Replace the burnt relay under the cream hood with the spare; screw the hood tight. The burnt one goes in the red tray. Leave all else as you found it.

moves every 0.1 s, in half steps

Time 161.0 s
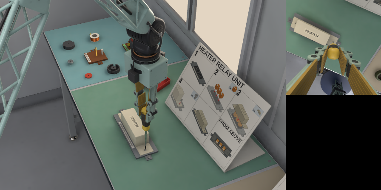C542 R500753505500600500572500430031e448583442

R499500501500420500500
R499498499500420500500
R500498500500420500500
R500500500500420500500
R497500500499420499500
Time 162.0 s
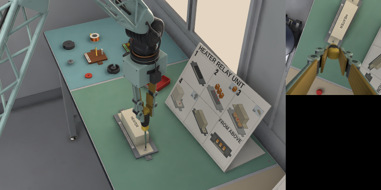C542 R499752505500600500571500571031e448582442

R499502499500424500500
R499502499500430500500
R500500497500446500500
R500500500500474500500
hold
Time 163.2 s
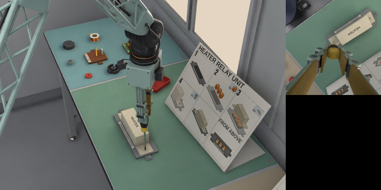C542 R499753505500600500531500595031e448582442

R500508500500510500500
R500506503500532500500
R500502503500554500500
R500502503499570501500
R501502501500578500500
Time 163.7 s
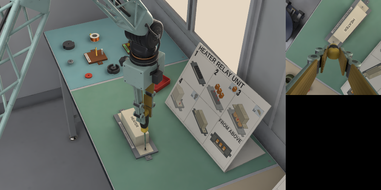C542 R499754505500600500564500576031e448583443

R500502500500580500500
R501502501500580500500
R501502501500580500500
R503502500500580500500
R501502499500580500500
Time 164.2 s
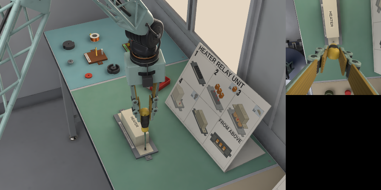C542 R499754505500600500600500509031e449583443

R501502499500580500500
R500502500500580500500
R501502501500580500500
R503502500500578500500
R501502499500578500500
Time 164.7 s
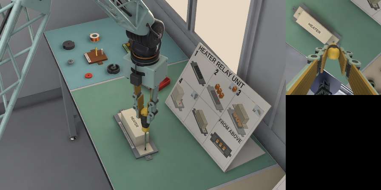C542 R499754505500600500578500437031e449583443

R501502499500580500500
R501502499500580500500
R501502499500580500500
R501502499500580500500
R501502499500580500500
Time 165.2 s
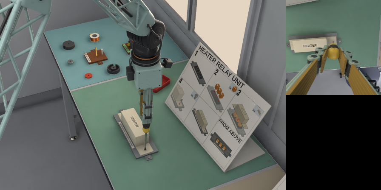C542 R500754505500600500511500401031e449583442

R501502499500580500500
R499502499500580500500
R499502499500578500500
R499502499500578500500
R499502499500580500500
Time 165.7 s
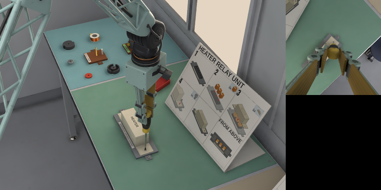C542 R500754504500600500438500421031e449583442

R500502500500580500500
R500502500500580500500
R499502499500580500500
R499502499500580500500
R499502499500580500500
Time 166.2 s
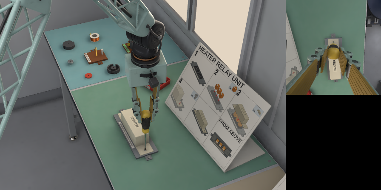C542 R499754504500600500401500487031e449583442

R500502500500574500500
R499502501500564500500
R499502501500548500500
R500502500500522500500
R500502500500504500500
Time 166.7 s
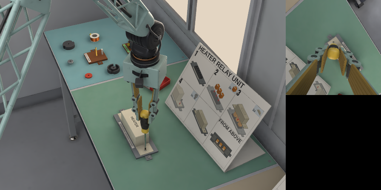C542 R499754504500600500407500538031e449583442

hold
hold
R500496500
R501492499
R501488499
